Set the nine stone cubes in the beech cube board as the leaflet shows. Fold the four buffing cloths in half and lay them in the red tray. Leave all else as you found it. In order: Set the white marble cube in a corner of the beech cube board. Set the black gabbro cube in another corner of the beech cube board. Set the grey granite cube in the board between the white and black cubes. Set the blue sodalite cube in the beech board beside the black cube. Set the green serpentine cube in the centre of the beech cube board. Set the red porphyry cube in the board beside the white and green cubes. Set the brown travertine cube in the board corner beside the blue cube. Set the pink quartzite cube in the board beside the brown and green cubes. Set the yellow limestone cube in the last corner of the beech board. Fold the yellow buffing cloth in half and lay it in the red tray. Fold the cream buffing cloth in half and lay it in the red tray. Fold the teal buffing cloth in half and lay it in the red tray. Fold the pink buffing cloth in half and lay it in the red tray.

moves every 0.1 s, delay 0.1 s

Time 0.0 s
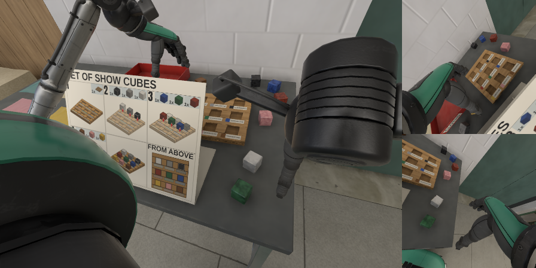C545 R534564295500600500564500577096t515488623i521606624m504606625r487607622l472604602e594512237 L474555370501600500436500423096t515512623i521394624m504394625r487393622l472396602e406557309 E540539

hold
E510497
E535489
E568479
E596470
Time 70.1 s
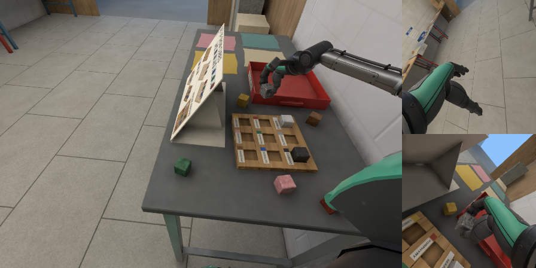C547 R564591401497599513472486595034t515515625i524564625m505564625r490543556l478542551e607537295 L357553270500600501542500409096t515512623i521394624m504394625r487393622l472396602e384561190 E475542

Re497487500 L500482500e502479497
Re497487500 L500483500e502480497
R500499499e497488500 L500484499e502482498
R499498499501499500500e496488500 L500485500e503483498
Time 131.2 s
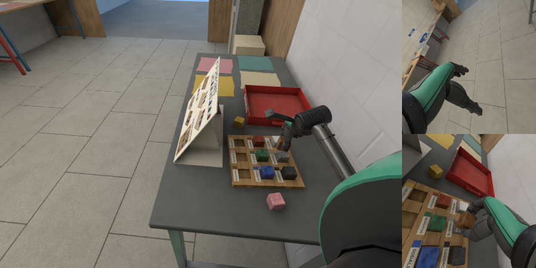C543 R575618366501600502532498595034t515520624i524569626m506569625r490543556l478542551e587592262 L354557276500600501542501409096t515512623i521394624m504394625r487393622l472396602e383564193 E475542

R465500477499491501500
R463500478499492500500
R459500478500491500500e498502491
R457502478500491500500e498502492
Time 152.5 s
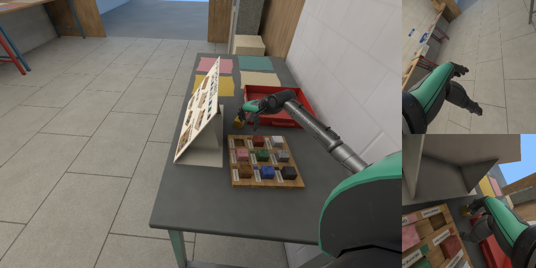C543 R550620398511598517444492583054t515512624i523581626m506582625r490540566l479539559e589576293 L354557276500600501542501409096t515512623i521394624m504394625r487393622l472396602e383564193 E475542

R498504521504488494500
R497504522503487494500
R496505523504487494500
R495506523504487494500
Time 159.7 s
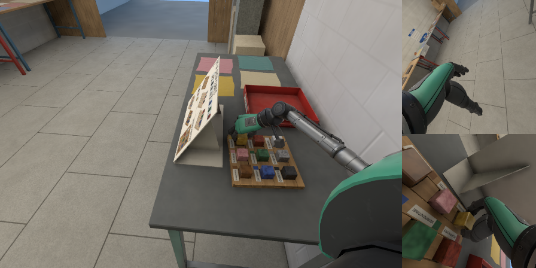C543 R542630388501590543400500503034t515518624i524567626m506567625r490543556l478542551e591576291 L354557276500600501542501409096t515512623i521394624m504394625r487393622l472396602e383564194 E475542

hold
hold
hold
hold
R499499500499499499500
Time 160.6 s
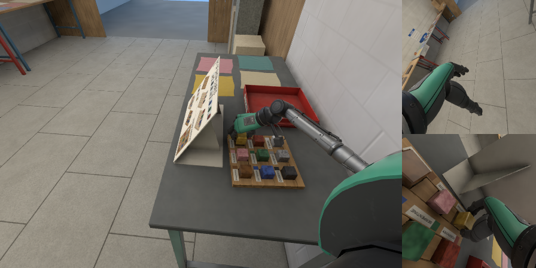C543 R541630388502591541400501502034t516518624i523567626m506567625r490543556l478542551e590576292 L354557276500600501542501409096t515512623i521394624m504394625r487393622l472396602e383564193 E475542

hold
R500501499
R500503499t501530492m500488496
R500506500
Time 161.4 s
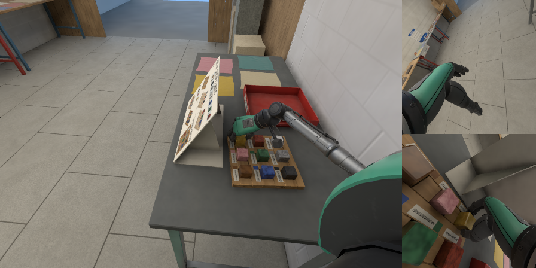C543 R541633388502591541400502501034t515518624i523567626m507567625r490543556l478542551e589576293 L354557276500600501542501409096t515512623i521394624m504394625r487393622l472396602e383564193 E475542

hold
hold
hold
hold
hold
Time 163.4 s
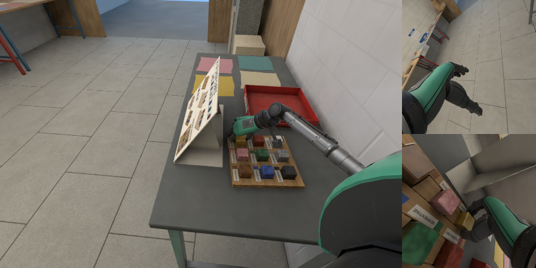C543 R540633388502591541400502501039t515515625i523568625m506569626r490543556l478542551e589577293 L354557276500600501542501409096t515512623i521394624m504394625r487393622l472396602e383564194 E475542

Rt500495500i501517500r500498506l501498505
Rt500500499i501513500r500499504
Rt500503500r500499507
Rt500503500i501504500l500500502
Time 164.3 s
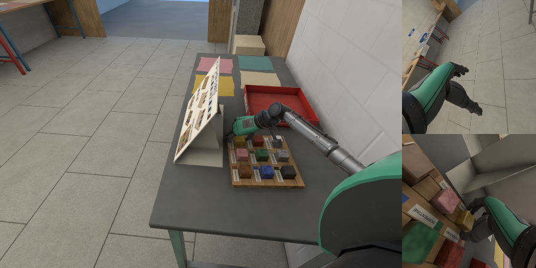C543 R540633388502591541400502501057t515512624i524587625m506582626r490540566l478539558e589577293 L354557276500600501542501409096t515512623i521394624m504394625r487393622l472396602e383564194 E475542

Ri501496500
Ri500495500
hold
Ri500496501
Ri500497500
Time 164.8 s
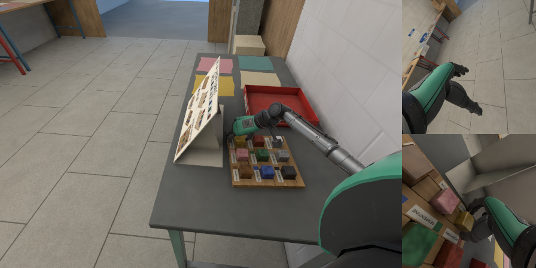C543 R540633388502591541400501501055t515512624i524583625m506582626r490540566l478539559e589577293 L354557276500600501542501409096t515512623i521394624m504394625r487393622l472396602e383564194 E475542

R501497500
R501488500i500498500
R500475501i500501500
R500466500499501500500
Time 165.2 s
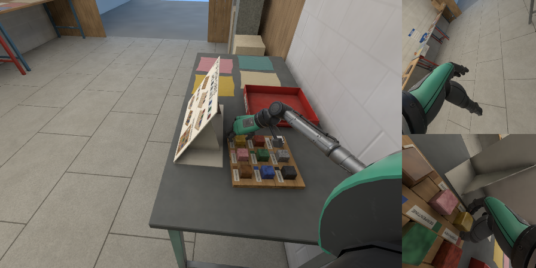C543 R541632388502591541400502501054t515512624i524580625m506582626r490540566l478539559e590576293 L354557276500600501542501409096t515512623i521394624m504394625r487393622l472396602e383564193 E475542

R501463497498503501500
R506467491497508504500
R510473482497511506500
R513477472496512507500
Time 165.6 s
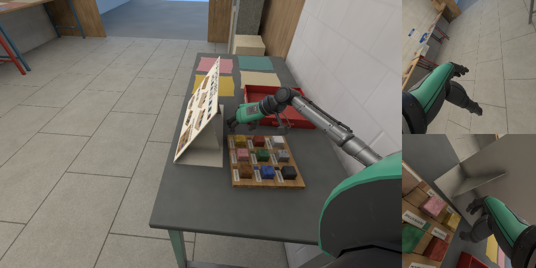C543 R542616386502592539400499506054t515512624i524581625m506582626r490540566l478539559e596571292 L355557276500600501542501409096t515512623i521394624m504394625r487393622l472396602e384564193 E475542

R513479466496512507500
R510482464496513507500
R505484465495513507500
R498485470495512507500
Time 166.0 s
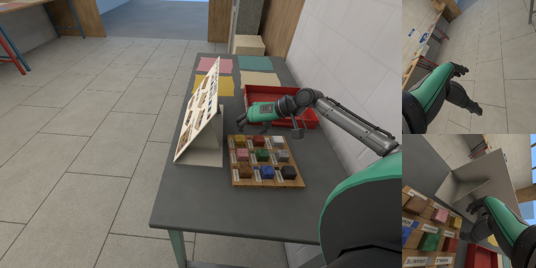C543 R546607373498594534404489525054t515512624i524581625m506582626r490540566l478539559e608565278 L354557276500600501542501409096t515512623i521394624m504394625r487393622l472396602e383564194 E475542

R492486474495512506500
R487488476495513506500
R483489477496513506500
R480488478496513507500
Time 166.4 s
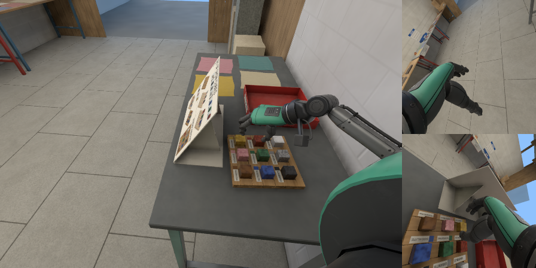C543 R543601360495596528411483543054t515512624i524581625m506582626r490540566l478539559e610568267 L354557276500600501542501409096t515512623i521394624m504394625r487393622l472396602e383564194 E475542

R476489478496512507500
R472490479496512507500
R468491480496513507500
R464493481496513507500
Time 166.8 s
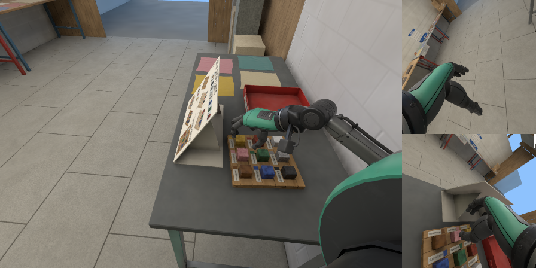C543 R533596350489597523423477560054t515512624i524581625m506582626r490540566l478539559e608572261 L354557276500600501542501409096t515512623i521394624m504394625r487393622l472396602e383564194 E475542

R464494483496511506500
R470496487497509505500
R480498492498506503500
R491499497
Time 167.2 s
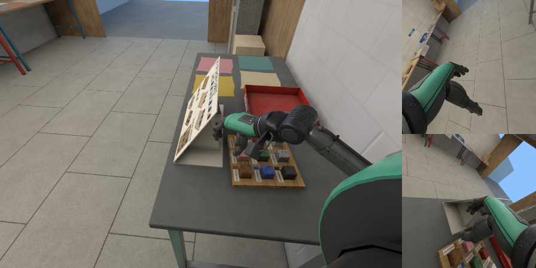C543 R518594343484597520436474573054t515512624i524581625m506582626r490540566l478539559e604578263 L355557276500600501542501409096t515512623i521394624m504394625r487393622l472396602e383564194 E475542

R498499499
hold
hold
hold
hold
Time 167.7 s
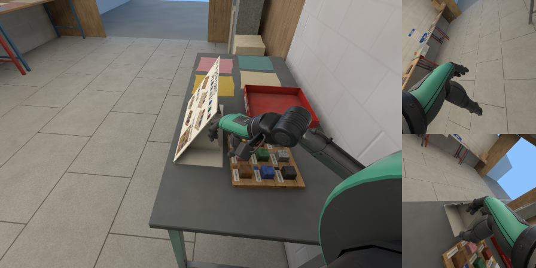C543 R516594342484597520438474574054t515512624i524581625m506582626r490540566l478539559e602579265 L354557276500600501542501409096t515512623i521394624m504394625r487393622l472396602e383564194 E475542

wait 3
E504502
R500500500 E524512
E553526
E579538
E588542
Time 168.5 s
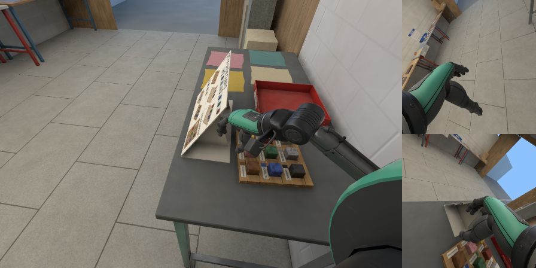C545 R521593341485597520442474577054t515512624i524581625m506582626r490540566l478539559e604578260 L357556284500600501537501407096t515512623i521394624m504394625r487393622l472396602e382563200 E478543

E574535
hold
hold
hold
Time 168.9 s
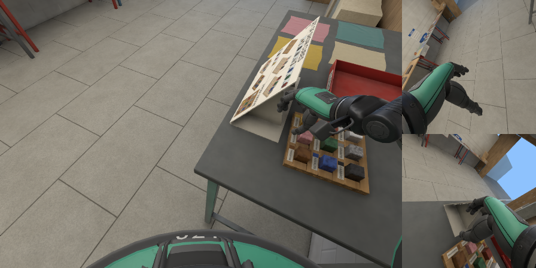C555 R560590329493597525473474593054t515512624i524581625m506582626r490540566l478539559e608575223 L386553333501600501502501400096t515512623i521394624m504394625r487393622l472396602e379559246 E499553

hold
hold
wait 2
B499501498
B494505492
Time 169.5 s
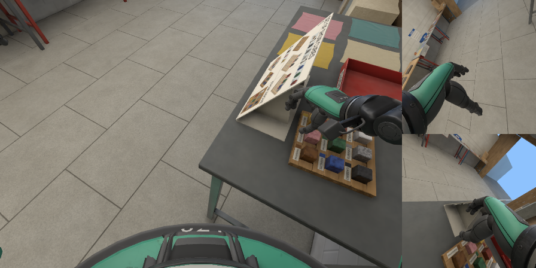C556 R562590327493597525475474593054t515512624i524581625m506582626r490540566l478539559e608575221 L389552336501600501499501400096t515512623i521394624m504394625r487393622l472396602e380559249 E500554

B486511483
B477518473
B471523464
B467526459
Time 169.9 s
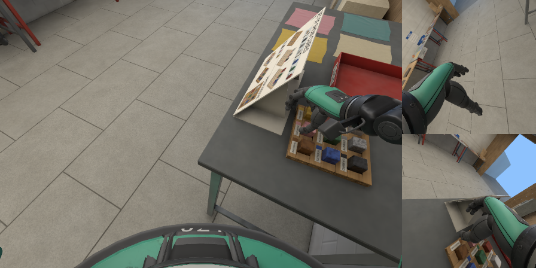C556 R562590327493597524475475594054t515512624i524581625m506582626r490540566l478539559e607575219 L388553336500600500499500400096t515512623i521394624m504394625r487393622l472396602e379559248 E500554

B465528457
B465528457
B468526459
B473522465
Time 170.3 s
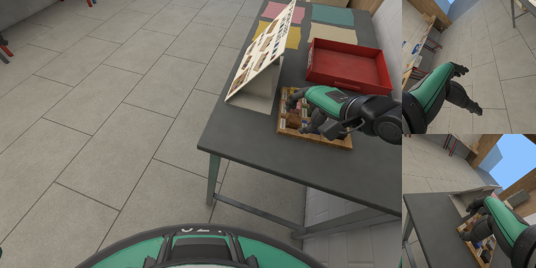C556 R562589327493597525475474593054t515512624i524581625m506582626r490540566l478539559e607575217 L389552336500600501499501400096t515512623i521394624m504394625r487393622l472396602e379559250 E500554

B479517473
B486511483
B494504493
B499502497
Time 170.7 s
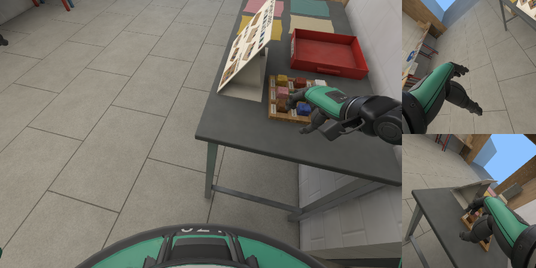C555 R562589328494597525475474593054t515512624i524581625m506582626r490540566l478539559e608575221 L389552336501600501499501400096t515512623i521394624m504394625r487393622l472396602e380559250 E500554

B500503496
B500507493
B500511490
B499514486
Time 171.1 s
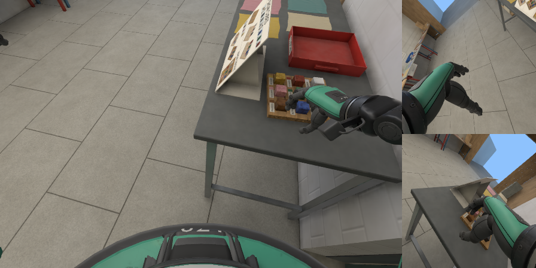C556 R562590327493597525475475593054t515512624i524581625m506582626r490540566l478539559e607575220 L388552336500600500499500400096t515512623i521394624m504394625r487393622l472396602e379559248 E500554

B499517483
B499520480
B499522477
B500525474
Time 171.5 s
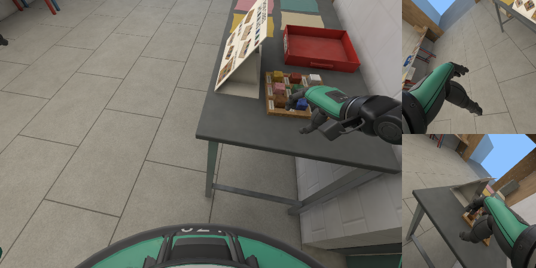C556 R562589327493597525475474593054t515512624i524581625m506582626r490540566l478539559e608575221 L388552336500600501499501400096t515512623i521394624m504394625r487393622l472396602e380559249 E500554

B500528471
B499531469
B499533466
B500536464
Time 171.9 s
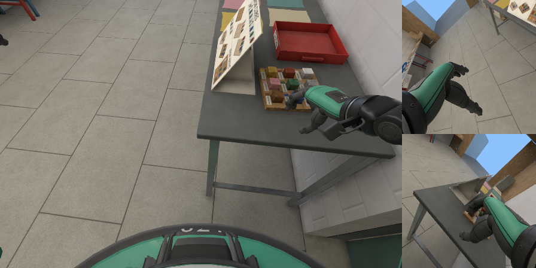C556 R562590327493597525475474593054t515512624i524581625m506582626r490540566l478539559e606575219 L389552336500600501499501400096t515512623i521394624m504394625r487393622l472396602e378559250 E500554

B500538461
B499540459
B499542456
B500545454
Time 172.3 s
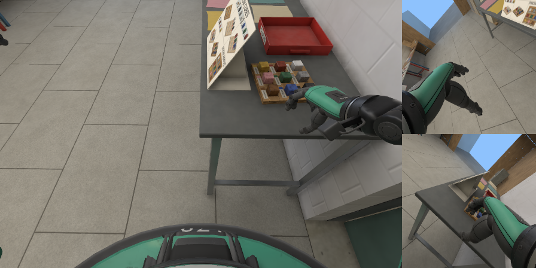C556 R562590327493597525475474593054t515512624i524581625m506582626r490540566l478539559e608575221 L389552336500600501499501400096t515512623i521394624m504394625r487393622l472396602e380559249 E500554

B500547452
B500548451
B500550449
B500552447
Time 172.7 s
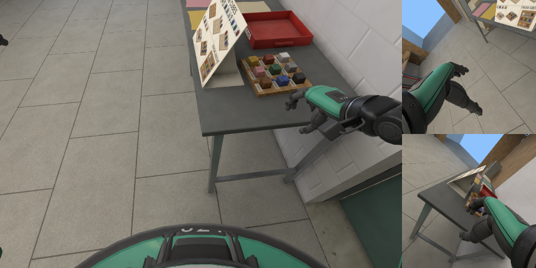C556 R562589327493597525475474593054t515512624i524581625m506582626r490540566l478539559e605575219 L389552336500600501499501400096t515512623i521394624m504394625r487393622l472396602e377559251 E500554

B500553445
B500554444
B500555444
B500556443
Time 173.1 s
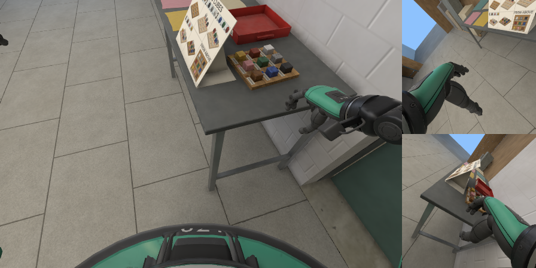C556 R562589327493597525475474593054t515512624i524581625m506582626r490540566l478539559e608575221 L389552336500600501499501400096t515512623i521394624m504394625r487393622l472396602e380559249 E500554

B500557441
B501558440
B501558441
B500559441
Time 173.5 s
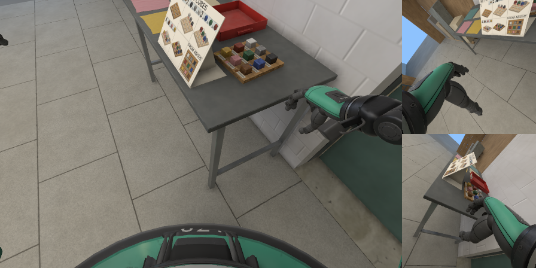C556 R562589327493597525475474593054t515512624i524581625m506582626r490540566l478539559e605575218 L389552336500600501499501400096t515512623i521394624m504394625r487393622l472396602e377559252 E500554

B500559440
B500559439
B501558440
B501558441
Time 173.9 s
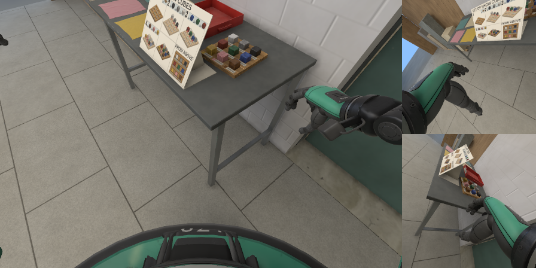C556 R562589327493597525475474593054t515512624i524581625m506582626r490540566l478539559e608575221 L389552336501600501499501400096t515512623i521394624m504394625r487393622l472396602e380559249 E500554

B500557441
B500557441
B500556442
B500555444
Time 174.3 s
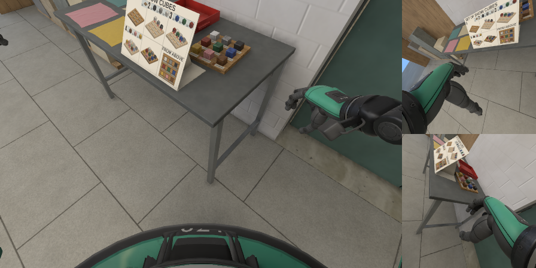C556 R562589327493597525475474593054t515512624i524581625m506582626r490540566l478539559e608575221 L389552336501600501499501400096t515512623i521394624m504394625r487393622l472396602e380559249 E500554

B500554445
B500553446
B500551447
B500550449
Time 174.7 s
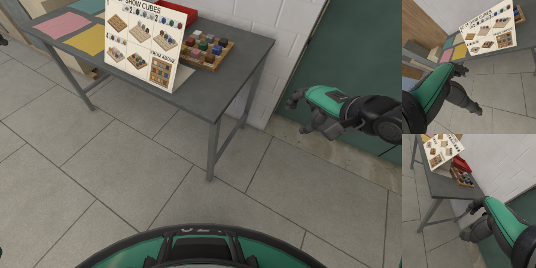C556 R562589327493597525475474593054t515512624i524581625m506582626r490540566l478539559e608575221 L389552336501600501499501400096t515512623i521394624m504394625r487393622l472396602e380559249 E500554

B500548451
B500546453
B500544455
B499542457
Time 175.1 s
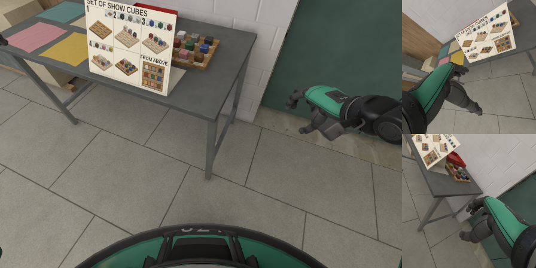C556 R562589327493597525475474593054t515512624i524581625m506582626r490540566l478539559e606575219 L389553336501600501499501400096t515512623i521394624m504394625r487393622l472396602e378559251 E500554

B499540459
B500538461
B500535464
B499532467
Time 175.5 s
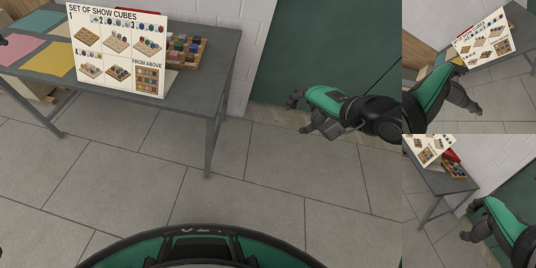C556 R562589327493597525475474593054t515512624i524581625m506582626r490540566l478539559e608575221 L389552336501600501499501400096t515512623i521394624m504394625r487393622l472396602e380559249 E500554

B499530470
B499528472
B499525475
B499521478
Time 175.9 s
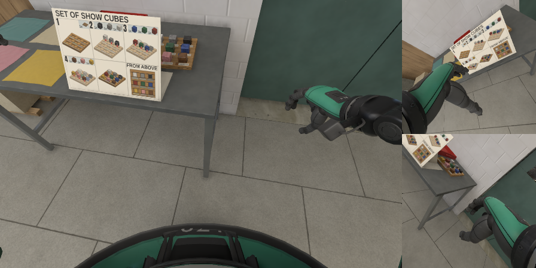C556 R562589327493597525475474593054t515512624i524581625m506582626r490540566l478539559e608575221 L389552336501600501499501400096t515512623i521394624m504394625r487393622l472396602e380559249 E500554

B500518481
B500516483
B500513486
B499510490
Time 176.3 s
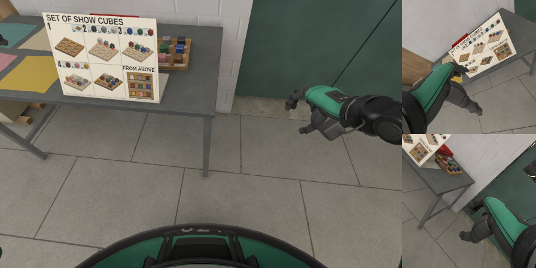C556 R562589327493597525475474593054t515512624i524581625m506582626r490540566l478539559e608575221 L389552336501600501499501400096t515512623i521394624m504394625r487393622l472396602e380559249 E500554

B499507493
hold
B500502499
B501503500
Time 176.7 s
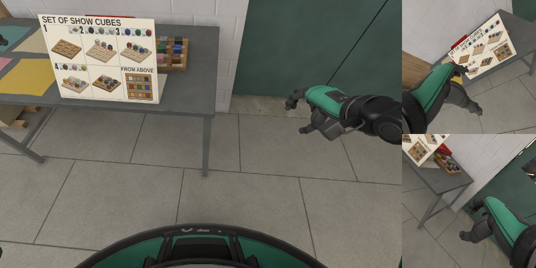C556 R562589327494597525475474593054t515512624i524581625m506582626r490540566l478539559e609575221 L389553336501600501499501400096t515512623i521394624m504394625r487393622l472396602e380559249 E500554

B501507499
B501511499
B501516499
B501519499
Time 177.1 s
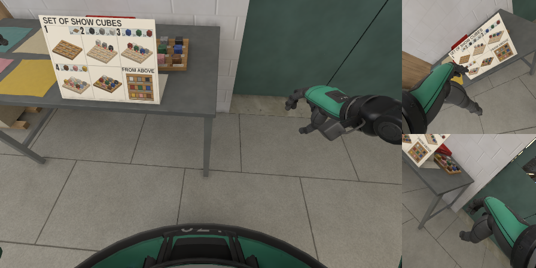C556 R562590327493597525475474593054t515512624i524581625m506582626r490540566l478539559e607575221 L388552336500600501499501400096t515512623i521394624m504394625r487393622l472396602e379559249 E500554

B501523499
B502526498
B502530498
B503533498
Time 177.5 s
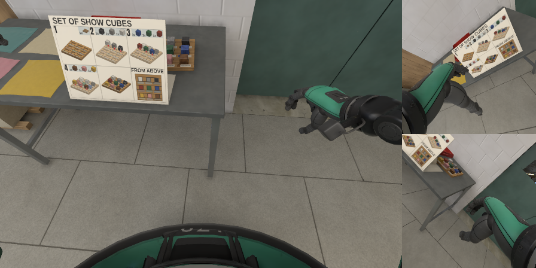C556 R562590327493597525475474593054t515512624i524581625m506582626r490540566l478539559e608575221 L388552336500600501499501400096t515512623i521394624m504394625r487393622l472396602e379559249 E500554

B503536497
B503540497
B503543497
B503545497
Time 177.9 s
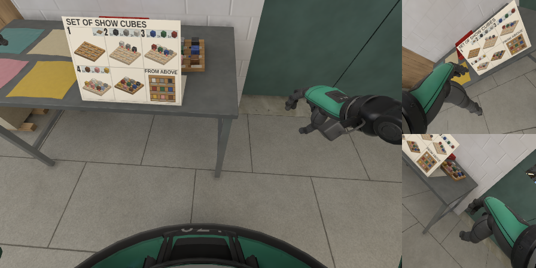C556 R562590327493597525475474593054t515512624i524581625m506582626r490540566l478539559e606575221 L389552336500600501499501400096t515512623i521394624m504394625r487393622l472396602e377559249 E500554

B503548497
B503551497
B504553496
B504554496
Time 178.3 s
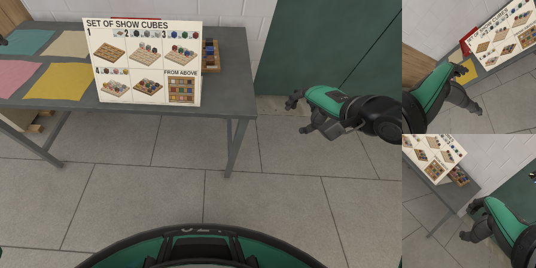C556 R562590327493597525475474593054t515512624i524581625m506582626r490540566l478539559e605575221 L388552336500600501499501400096t515512623i521394624m504394625r487393622l472396602e377559249 E500554

B504556496
B504558496
B505559496
B505560496
